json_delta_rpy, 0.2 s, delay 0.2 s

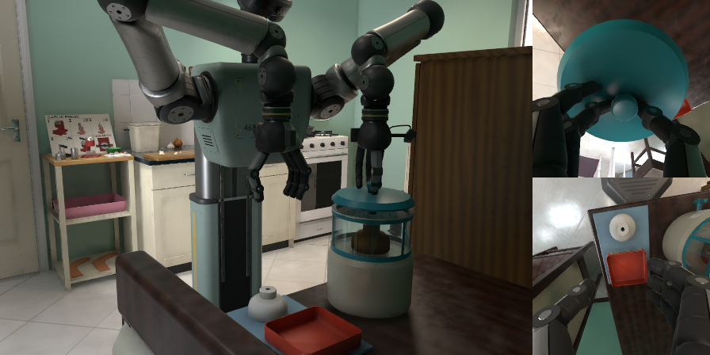R 409 -146 1052, 0 0 -100, 0 100 0, 64, tips 0 -42 145, 23 40 146, 0 40 146, -23 40 146. L 423 108 1044, 0 0 -100, 83 -56 0, 24, tips 0 26 145, 23 -36 146, 0 -16 146, -23 -36 146. Base. Camera 1180 -646 1252, -84 51 -18, 52 85 0

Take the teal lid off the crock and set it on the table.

{"right": {"grip": 0.52}, "left": {"position": {"x": 11.2, "y": 23.6, "z": 8.8}, "grip": 0.07}}
